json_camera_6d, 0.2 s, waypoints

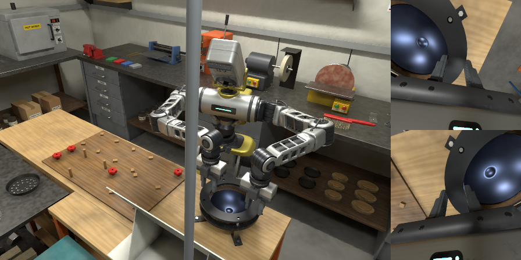R 51 212 1064, -3 86 52, 82 31 -48, 37. L 204 271 973, -3 86 52, 81 33 -49, 37. Base. Camera 823, 3 -86 -51
{"right": {"position": [0.051, 0.212, 1.064], "rotation": [0.572, -0.412, 0.709, 0.820, 0.314, -0.479], "gripper": 0.037}, "left": {"position": [0.204, 0.271, 0.973], "rotation": [0.592, -0.402, 0.699, 0.806, 0.326, -0.494], "gripper": 0.037}, "base": [0.000, 0.000, 0.000]}

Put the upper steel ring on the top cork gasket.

{"right": {"position": [0.051, 0.214, 1.067], "rotation": [0.576, -0.409, 0.708, 0.817, 0.320, -0.480], "gripper": 0.027}, "left": {"position": [0.204, 0.273, 0.975], "rotation": [0.592, -0.402, 0.698, 0.805, 0.329, -0.493], "gripper": 0.027}, "base": [0.000, 0.000, 0.000]}
